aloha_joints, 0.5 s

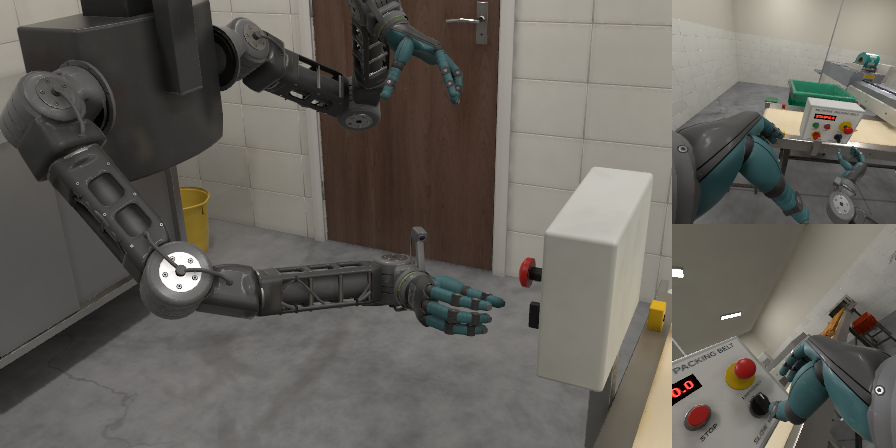R joints 43 7 -66 65 121 89 -6, 696 -100 937, 100 -1 0, -1 -95 30, 41, tips 16 18 124, 21 76 125, 4 74 125, -13 73 122. L joints 32 50 -3 138 60 -91 79, 461 200 1149, 19 -62 -76, -96 -29 -1, 96, tips 15 12 123, 21 -106 124, 4 -106 125, -13 -107 122. Torso joints 320. Base. Camera 997 -997 1482, -47 78 -40, 87 49 -6
[0.551, 0.869, -0.060, 2.411, 1.055, -1.582, 1.374, 1.00, 0.015, 0.012, 0.123, 0.021, -0.106, 0.124, 0.004, -0.106, 0.125, -0.013, -0.107, 0.122, 0.745, 0.119, -1.156, 1.129, 2.108, 1.548, -0.098, 0.43, 0.016, 0.018, 0.124, 0.021, 0.076, 0.125, 0.004, 0.074, 0.125, -0.013, 0.073, 0.122, 0.320, 0.000, 0.000, 0.000]

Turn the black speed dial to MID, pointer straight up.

[0.551, 0.869, -0.061, 2.411, 1.054, -1.582, 1.374, 1.00, 0.015, 0.012, 0.123, 0.021, -0.106, 0.124, 0.004, -0.106, 0.125, -0.013, -0.107, 0.122, 0.661, 0.197, -1.171, 1.335, 2.070, 1.636, -0.162, 0.48, 0.015, 0.016, 0.124, 0.021, 0.078, 0.125, 0.004, 0.078, 0.125, -0.013, 0.078, 0.122, 0.320, 0.000, 0.000, 0.000]
